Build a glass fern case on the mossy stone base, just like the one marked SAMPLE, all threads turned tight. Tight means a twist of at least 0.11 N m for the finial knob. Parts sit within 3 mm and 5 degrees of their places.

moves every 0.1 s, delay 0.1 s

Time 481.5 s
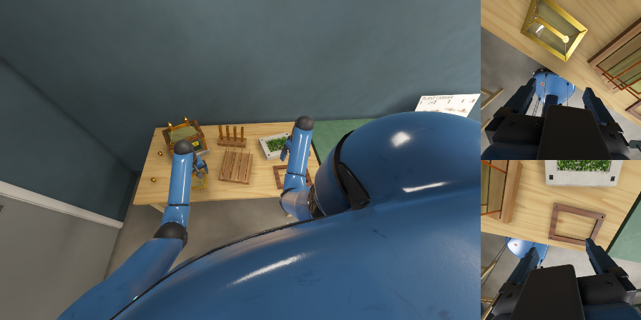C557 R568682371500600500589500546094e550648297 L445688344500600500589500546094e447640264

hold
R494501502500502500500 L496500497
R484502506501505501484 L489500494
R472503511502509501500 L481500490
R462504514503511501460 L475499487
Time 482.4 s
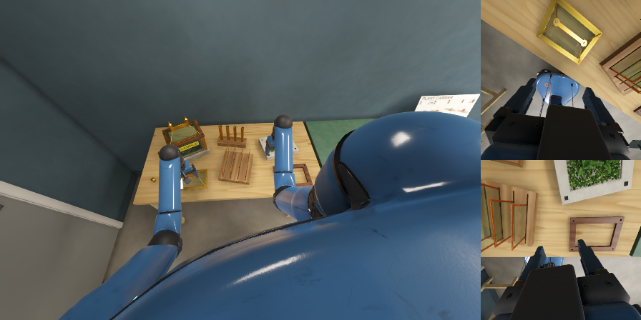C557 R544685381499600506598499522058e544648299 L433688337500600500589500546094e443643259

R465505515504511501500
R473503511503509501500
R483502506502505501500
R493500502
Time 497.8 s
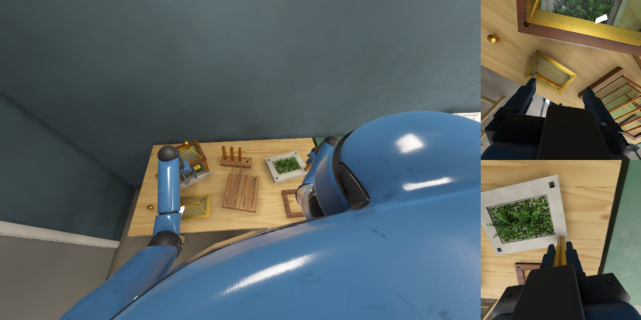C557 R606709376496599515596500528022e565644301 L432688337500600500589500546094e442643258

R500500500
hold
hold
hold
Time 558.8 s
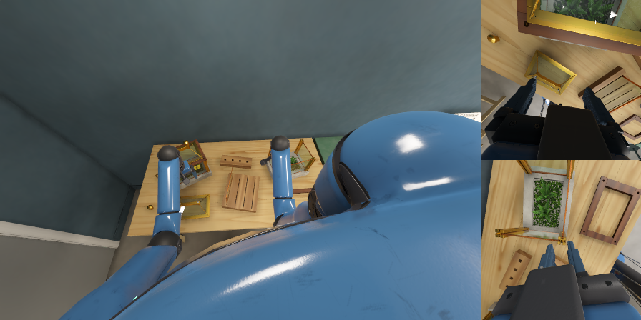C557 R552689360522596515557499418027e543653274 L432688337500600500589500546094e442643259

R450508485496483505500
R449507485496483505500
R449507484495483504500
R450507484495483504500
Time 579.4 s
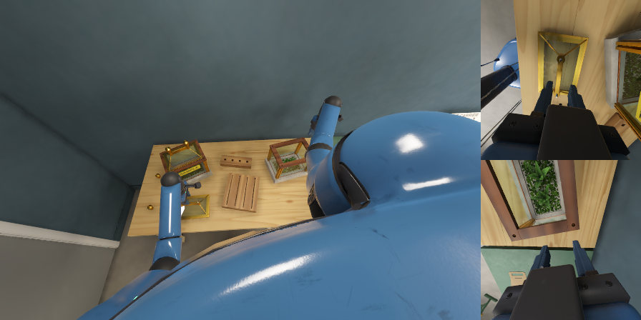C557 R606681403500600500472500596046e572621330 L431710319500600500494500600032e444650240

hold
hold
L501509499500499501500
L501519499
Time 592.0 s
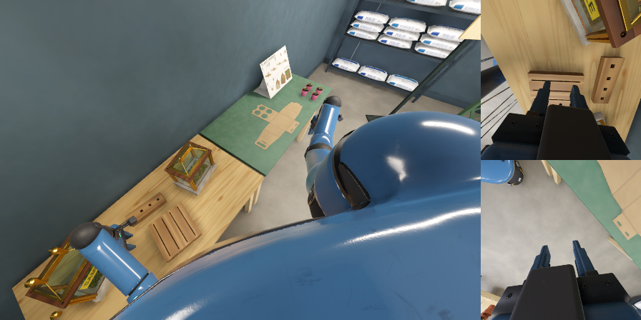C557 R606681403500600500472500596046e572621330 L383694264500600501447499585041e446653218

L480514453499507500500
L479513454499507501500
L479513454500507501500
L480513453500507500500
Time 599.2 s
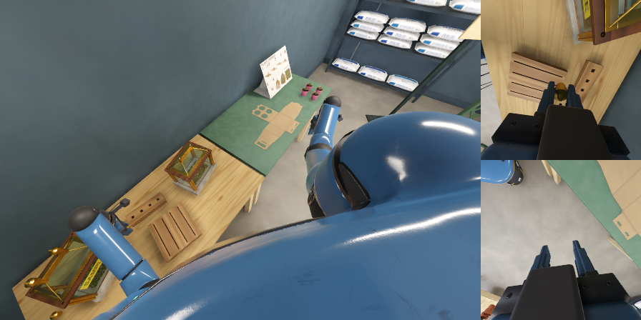C557 R606681403500600500472500596046e572621330 L379688279496600502423496563026e438652227

L524485547505490501500
L523486546505490500500
L524486546504490499500
L524486546504490498500
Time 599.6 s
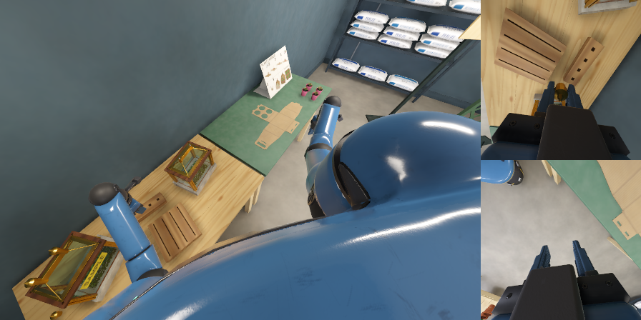C557 R606681403500600500472500596046e572621330 L390681299494599508414490549026e436651235

L524486546504490498500
L524485546503490498500
L524485546502490498500
L524485545501489497500
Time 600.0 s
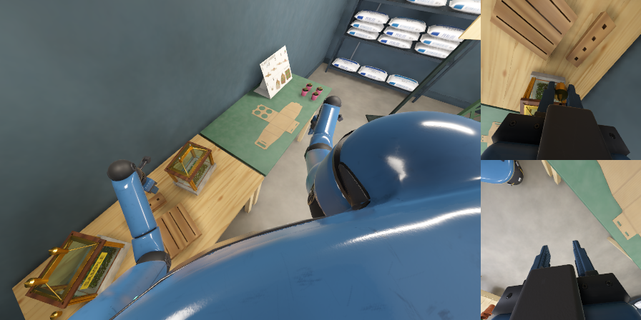C557 R606681403500600500472500596046e572621330 L402674322494599512406491533026e434647247

L524486544500489497500
L524486544499490497500
L524486543498491497500
L524486541496491497500
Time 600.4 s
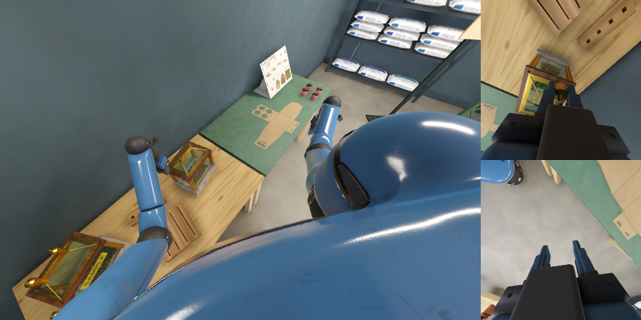C557 R606681403500600500472500596046e572621330 L412668342497599511402495517026e434639264

L522489537494491497500
L517495528494493498500
L511501518496495499500
L504503508
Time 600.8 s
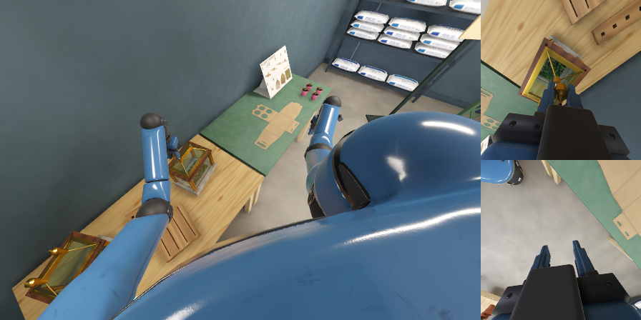C557 R606681403500600500472500596046e572621330 L422664358499600502400499504026e436626281

L500501502500500500500
hold
hold
hold
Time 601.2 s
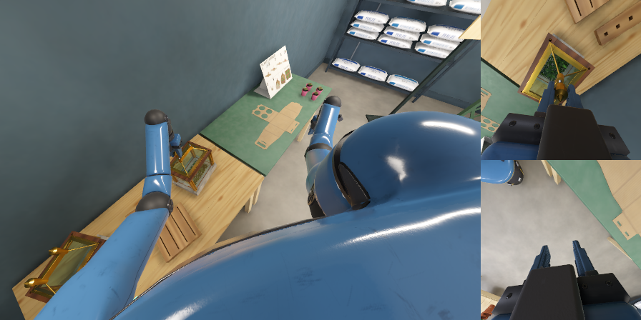C557 R606681403500600500472500596046e572621330 L423665361500600500400500502026e436624284

hold
L501507499
L502514498499500500500
L502513499
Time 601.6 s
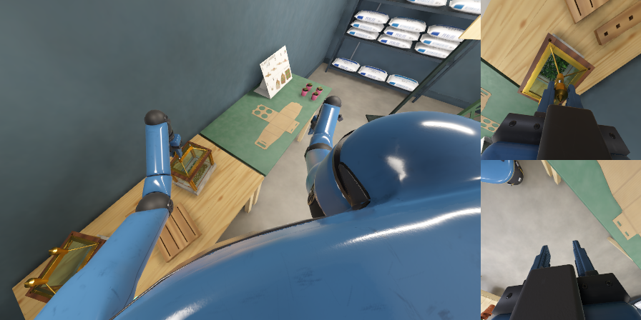C557 R606681403500600500472500596046e572621330 L423666361500600500400500502026e436624283

L500509500
L500505499
L500503499
hold
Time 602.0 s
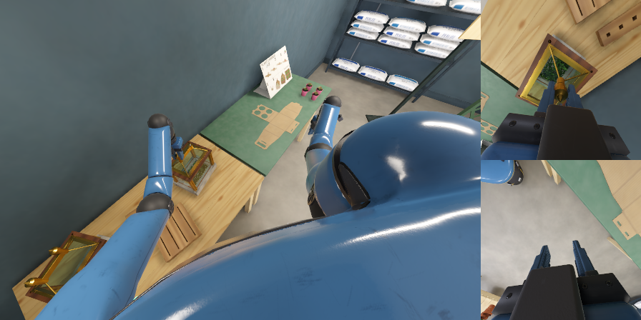C557 R606681403500600500472500596046e572621330 L423670361500600500400500502026e437624283

hold
L500503500500523500500
L500503500500546500500
L500503499500554500500
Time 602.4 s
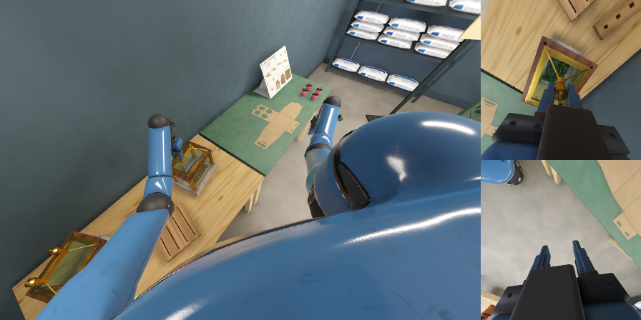C557 R606681403500600500472500596046e572621330 L423670361500600500403500526026e436624283

L500503500500556499500
L499503500500556499500
L500503500500556500500
L500503500500556500500
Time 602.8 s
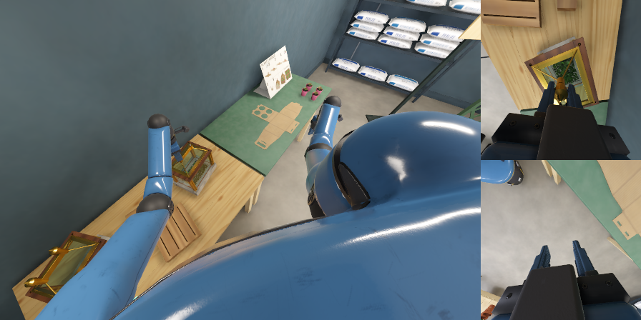C557 R606681403500600500472500596046e572621330 L423670361500600500455500589026e436624283

L500503500500556499500
L500503500500556499500
L500503500500556500500
L500503500500555500500
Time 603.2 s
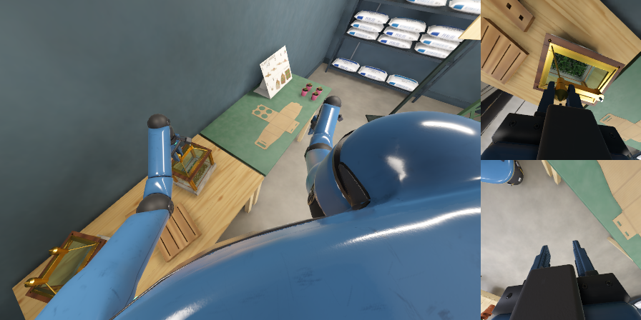C557 R606681403500600500472500596046e572621330 L423670361500600500527500596026e436624283

L500503500500556500500
L500503500500556500500
L500502500500556500500
L500502500500556500500
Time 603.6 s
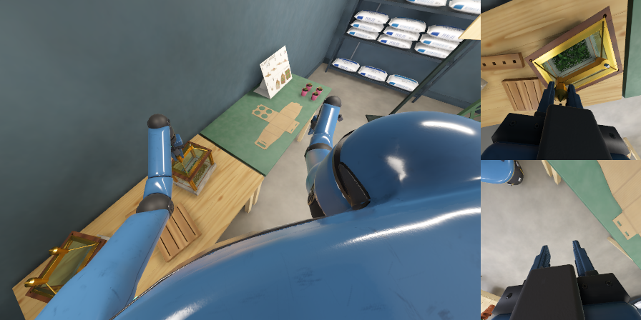C557 R606681403500600500472500596046e572621330 L423670361500600500594500534026e436624283

L500502500500556500500
L500502500500556500500
L500502500500555500500
L500502500500556500500
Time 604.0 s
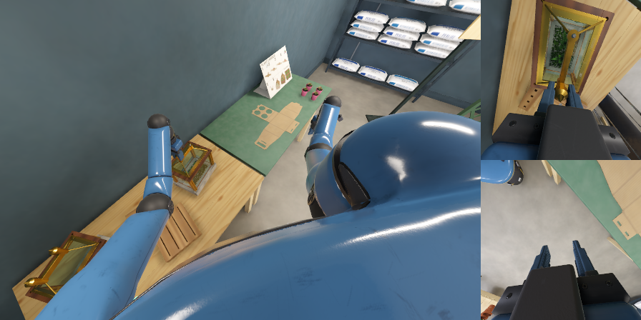C557 R606681403500600500472500596046e572621330 L423670361500600500588500452026e436624283

L500502500500556500500
L500502499500555500500
L500502499500556500500
L500502499500556500500
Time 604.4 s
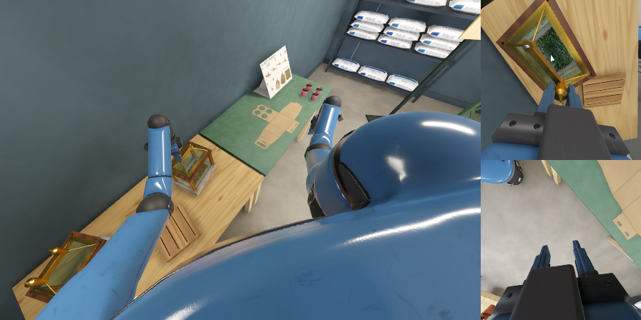C557 R606681403500600500472500596046e572621330 L424670361500600500533500406026e436624283

L500502499500556500500
L500502499500556500500
L500502499500556500500
L500502499500556500500
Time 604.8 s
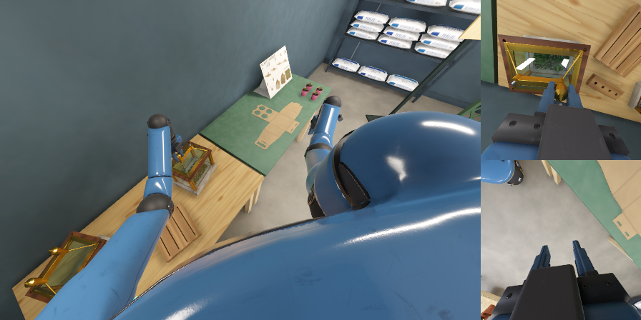C557 R606681403500600500472500596046e572621330 L424670361500600500442500419026e436624283

L500502499500552500500
L500502500500532500500
L500502500500512500500
hold
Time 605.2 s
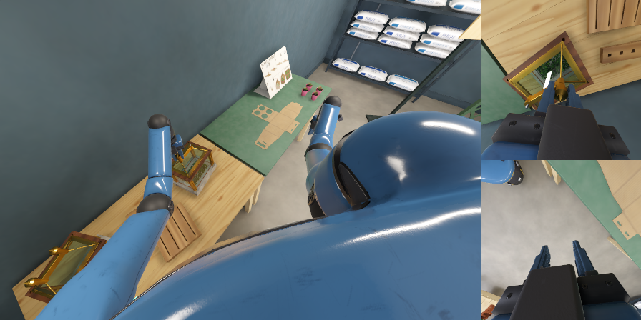C557 R606681403500600500472500596046e572621330 L424670361500600500406500465026e436624283

hold
L500502499500500500510
hold
hold
L500500500500500500500
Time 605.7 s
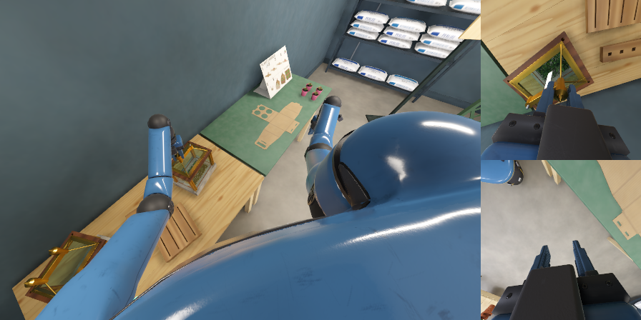C557 R606681403500600500472500596046e572621330 L424671361500600500406500466028e437625283

L500499500500496500500
L500499500500476500500
L500499500500454500500
L500500500500445500500
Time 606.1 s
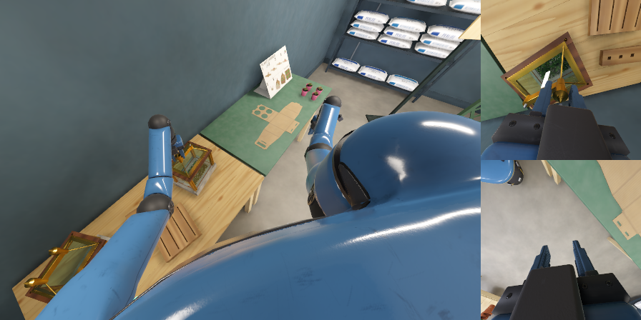C557 R606681403500600500472500596046e572621330 L424671360500600499409500459036e437625283

L500500500500444500500
L500500500500443500500
L500499499500443500500
L500499499499443500500
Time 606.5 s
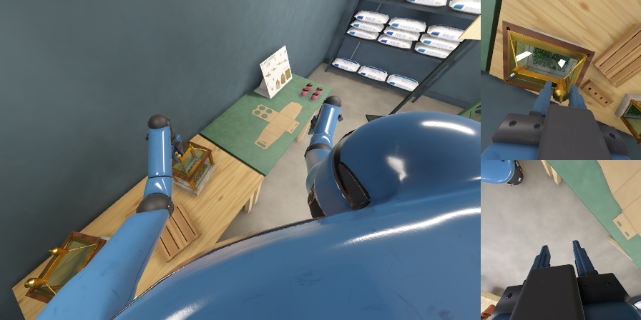C557 R606681403500600500472500596046e572621330 L424671361500600500479500402036e436624283

L500500500499443500500
L500500500500443500500
L500500500500443500500
L500499500500444500500
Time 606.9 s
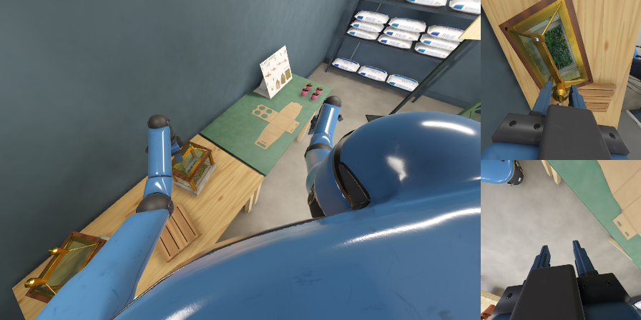C557 R606681403500600500472500596046e572621330 L424671361501600500562499421036e436624283

L500499500500444501500
L500500499499443500500
L500500500500443500500
L499499500500443500500
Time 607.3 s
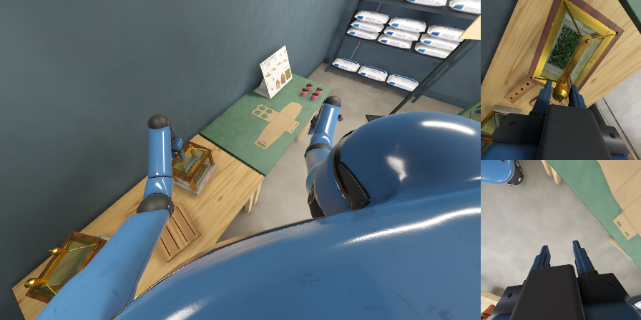C557 R606681403500600500472500596046e572621330 L424671361500600500599500485036e436624283

L500500500500443500500
L500500500500443500500
L500499500500443500500
L500499499500443500500
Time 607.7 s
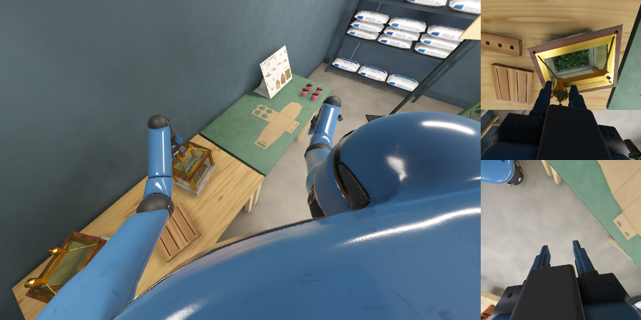C557 R606681403500600500472500596046e572621330 L424671361500600500567500574036e436625283

L500499499500443500500
L500500500500443500500
L500500500500444500500
L500500500500444500500
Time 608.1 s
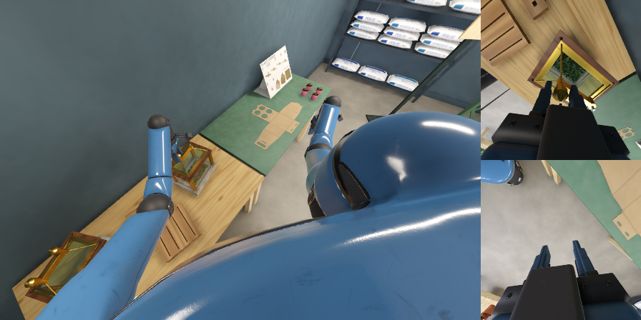C557 R606681403500600500472500596046e572621330 L424671361500600500497500600036e436625283

L500499500500447500464
L500499500500467500500
L500500499500489500500
L500500499
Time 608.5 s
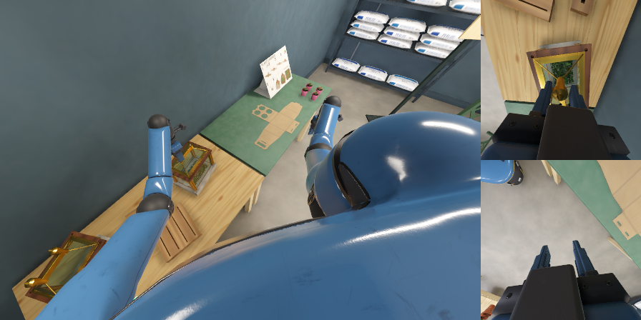C557 R606681403500600500472500596046e572621330 L424671361500600500425500566036e436624283

hold
hold
L500499500500504500500
L500499500500524500500
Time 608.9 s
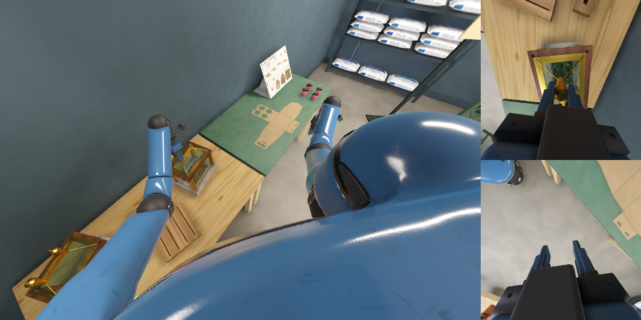C557 R606681403500600500472500596046e572621330 L424671361500600500424500565026e436625283

L500499500500546500500
L500499500500555500500
L500499500500556500500
L500499500500557500500
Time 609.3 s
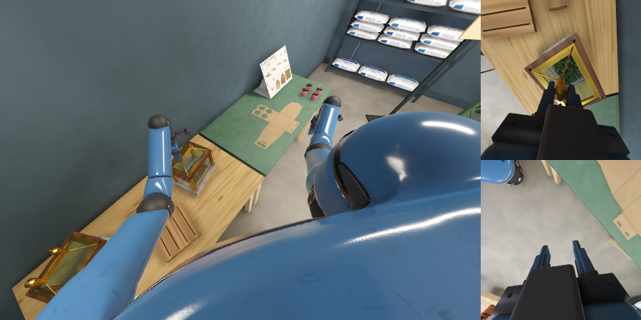C557 R606681403500600500472500596046e572621330 L424671361500600500472500596026e437624283

L500500500500557500500
L500500500500557500500
L500500499500557500500
L500500500500557500500
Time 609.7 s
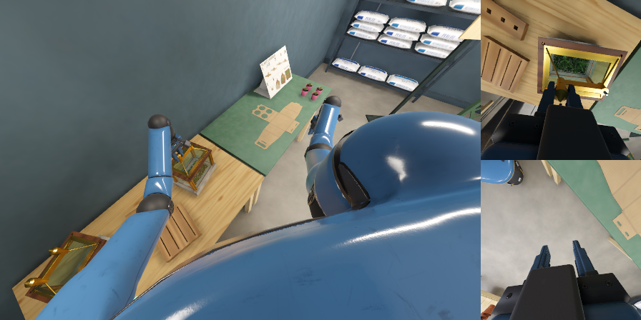C557 R606681403500600500472500596046e572621330 L423671361500600500555500583026e436624283

L500500500500557499500
L500500500500557499500
L500500499500557499500
L501500499500557499500
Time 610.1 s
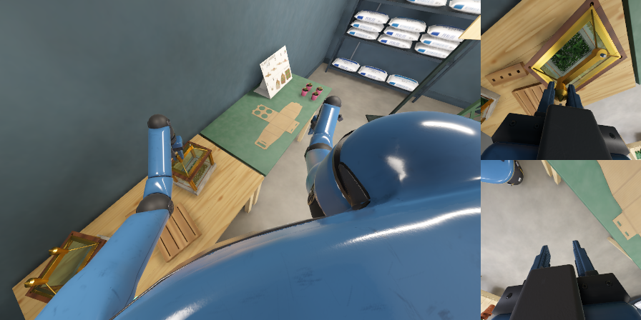C557 R606681403500600500472500596046e572621330 L423671361500600500598500522026e436624283

L501500500500556499500
L500500500500557499500
L500500500500557499500
L500500499500557500500
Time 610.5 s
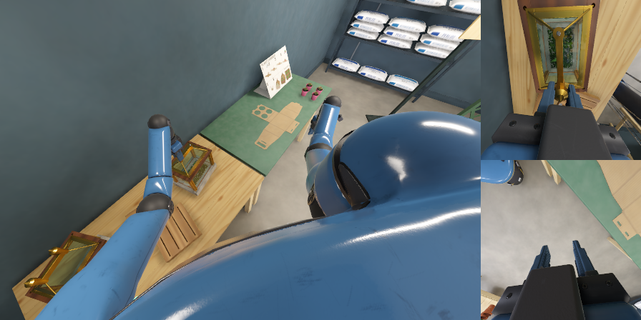C557 R606681403500600500472500596046e572621330 L423671361500600500572500431026e436624283

L500500500500557500500
L500500500499557500500
L500500499500557500500
L500500499500556500500
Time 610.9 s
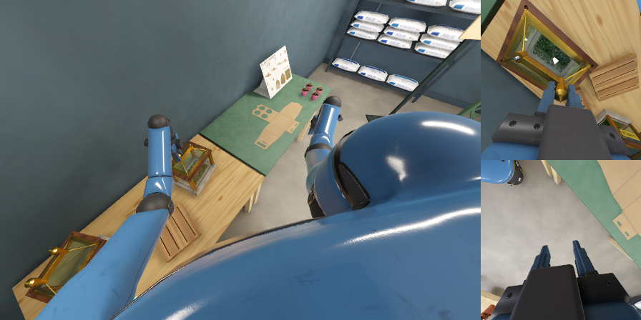C557 R606681403500600500472500596046e572621330 L423671361500600500493500400026e436624283

L500500500500557500500
L500500500500557500500
L500500500500553500500
L500500500500533500500
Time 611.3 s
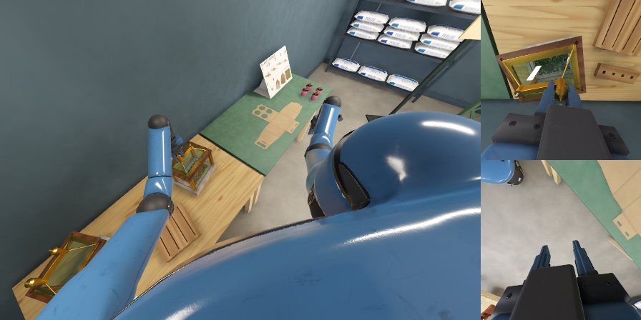C557 R606681403500600500472500596046e572621330 L423671361500600500420500441026e436624283

hold
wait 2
L500500499500500500510
hold
hold
